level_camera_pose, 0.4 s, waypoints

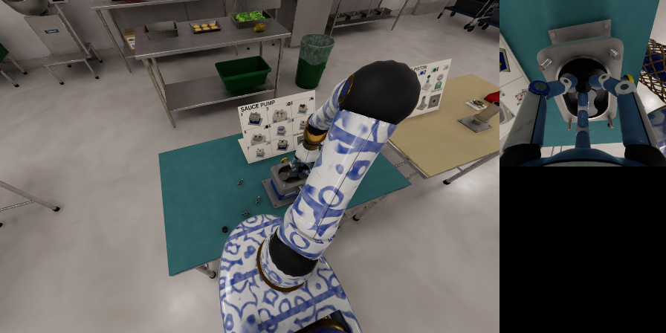R 223 651 457, 0 100 1, -32 1 -95, 22, tips 0 -18 146, 17 10 146, -16 10 146. Base. Head -20 54. Camera 808, 0 81 58, 100 0 0
R556663364500600501468501405022t500500500i500500500m500500500 B500500500 E500500

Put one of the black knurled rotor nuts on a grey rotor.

R556664364500600501468501405007t500504498i494496497m506496497
